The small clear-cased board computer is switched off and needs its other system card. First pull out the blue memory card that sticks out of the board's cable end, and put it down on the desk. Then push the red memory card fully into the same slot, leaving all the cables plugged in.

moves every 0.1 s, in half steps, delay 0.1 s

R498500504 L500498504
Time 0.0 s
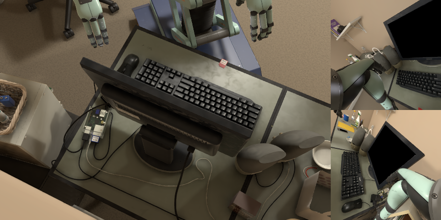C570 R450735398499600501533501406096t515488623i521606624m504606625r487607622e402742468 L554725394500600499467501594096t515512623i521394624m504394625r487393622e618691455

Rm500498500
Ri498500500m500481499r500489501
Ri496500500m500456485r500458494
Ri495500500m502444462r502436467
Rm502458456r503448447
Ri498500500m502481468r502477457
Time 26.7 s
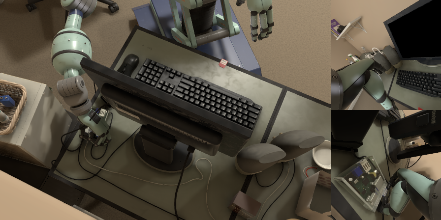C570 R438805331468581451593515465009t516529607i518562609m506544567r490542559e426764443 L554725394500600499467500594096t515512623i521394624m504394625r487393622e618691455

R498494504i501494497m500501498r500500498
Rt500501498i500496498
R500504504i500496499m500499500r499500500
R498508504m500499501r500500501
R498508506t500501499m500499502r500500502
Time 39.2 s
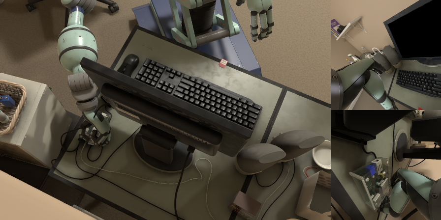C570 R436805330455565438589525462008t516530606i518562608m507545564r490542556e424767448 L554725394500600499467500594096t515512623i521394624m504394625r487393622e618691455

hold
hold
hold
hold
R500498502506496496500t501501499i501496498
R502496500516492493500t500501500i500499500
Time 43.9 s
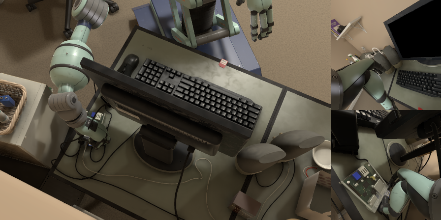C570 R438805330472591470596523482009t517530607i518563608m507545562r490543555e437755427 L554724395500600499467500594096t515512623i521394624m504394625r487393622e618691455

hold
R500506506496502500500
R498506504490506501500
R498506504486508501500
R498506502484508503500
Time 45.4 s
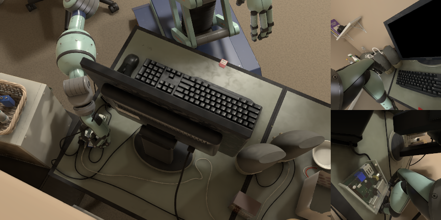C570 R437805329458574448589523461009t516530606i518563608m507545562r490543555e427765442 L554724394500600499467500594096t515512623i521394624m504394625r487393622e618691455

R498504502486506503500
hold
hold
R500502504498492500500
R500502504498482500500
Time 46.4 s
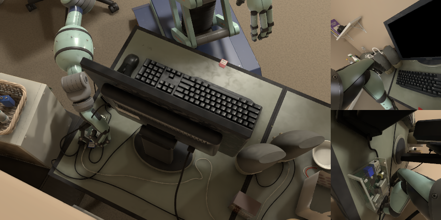C570 R437804328465562430594520472009t516530606i518563608m507545562r490543555e424767448 L554724394500600499467500594096t515512623i521394624m504394625r487393622e618691455

R498506502476500503500
R498506502480500501500
R498506502484500501500
hold
R498506504496500498500
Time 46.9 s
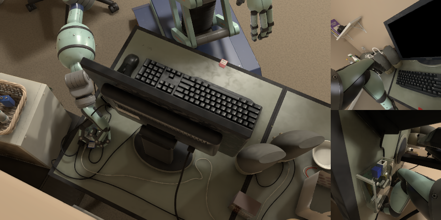C570 R437804328464549420593518469009t515530606i518563608m507545562r490543555e423771454 L554724395500600499467500594096t515512623i521394624m504394625r487393622e618691455

hold
hold
R502500498504502498500t502505498i501494498
R502496494512502495500t501502499i501498499
R502496494522502493500t499500500i500501500
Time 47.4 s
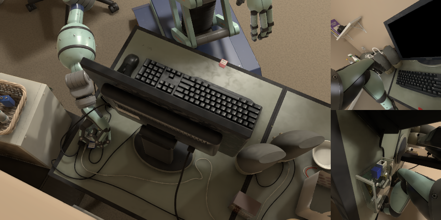C570 R438803327464552422593518469009t516530606i518564608m507545562r490543555e424770452 L554724394500600499467500594096t515512623i521394624m504394625r487393622e618691455

R500496500528502493500t500499500
R498496504532502492500
R498496504532504492500t500498500i500501500
R498496504534504492500t500498500i500502500
R498498504534502492500
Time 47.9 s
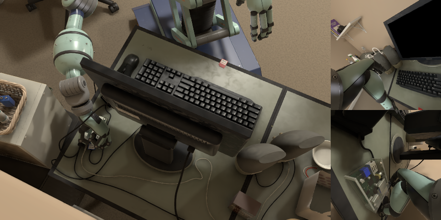C570 R438804327467575442594520472012t515528606i518566608m507545562r490543555e427764441 L554725394500600499467500594096t515512623i521394624m504394625r487393622e618691455

R498498504534502492500t501499500m500499505r500498504
R500498506534502494500m500498507r500499505
R500500508534502494500t502500500m500499507r500499505
R500500508532502492500r500499504
R503500510526504495500
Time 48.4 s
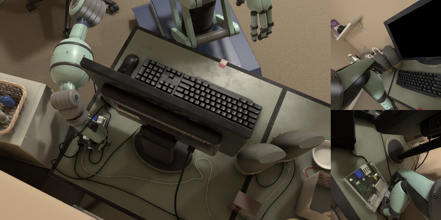C570 R438805328471589466595522477012t516528606i518567608m507543569r490542560e435757430 L554725394500600499467500594096t515512623i521394624m504394625r487393622e618691455

R505500514518504497500
R503502514508502498500
R503504512
hold
R503504510
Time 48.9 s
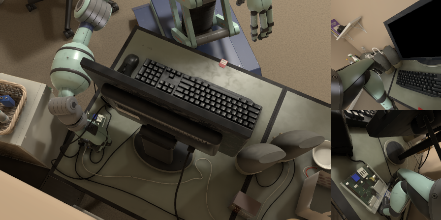C570 R438805329473593476595522479012t516528606i518567608m507544570r490541562e440752424 L554724394500600499467500594096t515512623i521394624m504394625r487393622e618691455

Rt502500501
hold
R500504508500504500500
R500504506500514500500t503500500
R498504504500524498500
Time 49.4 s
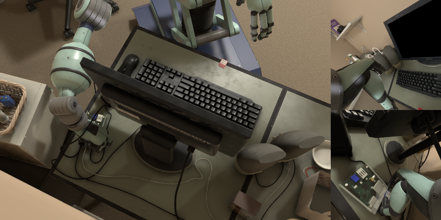C570 R439805329471593478594523475013t516527606i518567608m507544570r490541562e440753424 L554725394500600499467500594096t515512623i521394624m504394625r487393622e618691455

R498504504500518498500
hold
hold
R500504508498502498500i500498500m500500504r500499504
Rt501500501i500495500
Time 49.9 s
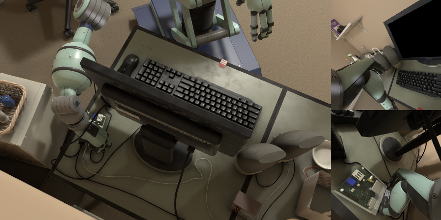C570 R438805329470593480592523467012t517528606i518566608m507543571r490541563e439754425 L554725394500600499467500594096t515512623i521394624m504394625r487393622e618691455

Ri501495500
Rt501500500i501494499
Rt501502500i500498499
Rt501505498i500497497m500500498r500501498
Rt502508498i501495497m500500497r500500497
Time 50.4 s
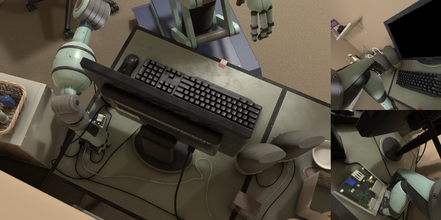C570 R438805329470593480592523467010t516528606i518563608m507544574r490540566e439754425 L554724394500600499467500594096t515512623i521394624m504394625r487393622e618691455

Rt502507497i501494497m500500497
Rm500500497r500500497
Rm500500497r500500497
Rm500500497
Rm500500497r500500497
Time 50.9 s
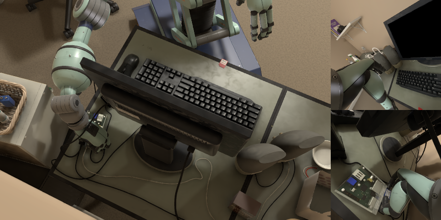C570 R438805329470593480592523467009t516529606i518563608m507544569r490540561e439754425 L554724395500600499467500594096t515512623i521394624m504394625r487393622e618691455

hold
Rm500500497r500501497
hold
R500506506498502500500m500500497r500501498
R500508504486502503500
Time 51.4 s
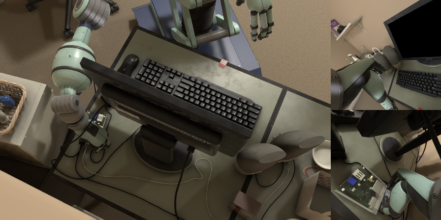C570 R438805329469593479591523467009t516530606i518563608m507544565r490541557e439754426 L554724394500600499467500594096t515512623i521394624m504394625r487393622e618691455

R498508502474500505500
R498508502468498506500m500501499r500501499
R498508502468500506500
R500508502468500506500
R500508502466500506500
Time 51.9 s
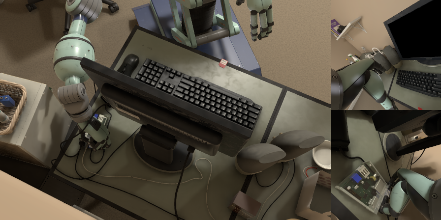C570 R438805328463582456590520462009t516530606i518564608m507545563r490542556e429762438 L554724395500600499467500594096t515512623i521394624m504394625r487393622e618691455

R500508502466498506500
R498508504468498506500
R498508502468500506500
R498508502468500506500
R498508504478500503500
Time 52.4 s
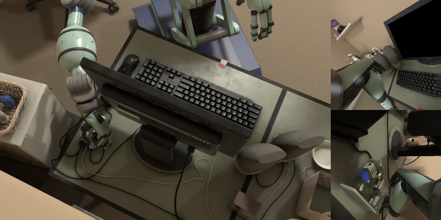C570 R438804327459565436589515458009t516530606i518564608m507545563r490542556e424766447 L554724395499600499467500594096t515512623i521394624m504394625r487393622e618691455

hold
R498508502498500498500
hold
hold
R498508502512500495500t503504499i501495498r500501500
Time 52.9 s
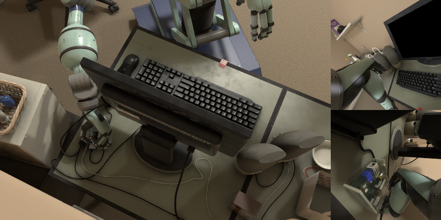C570 R438804327458561432589514457009t515530606i518564608m507545563r490542556e423768450 L554724395499600499467500594096t515512623i521394624m504394625r487393622e618691455

R498508502526502491500t501501499i500498499r500501500
R498508500530504490500t500499500i500501500r500499500
R498506500532502490500r500499500
R498504502532502490500t501498500
R498502504530502490500t501498500i500501500
